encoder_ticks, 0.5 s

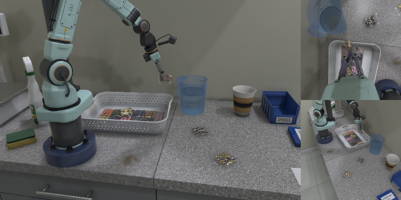R joints -54 17 -3 121 10 23 -156, 274 266 190, 34 13 -93, 36 -93 0, 4. Camera 451 -690 521, -22 89 -40, 97 22 -4
1438,2243,2016,3427,2167,2304,273,4

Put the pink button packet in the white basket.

1356,2270,2092,3544,2189,2190,335,4
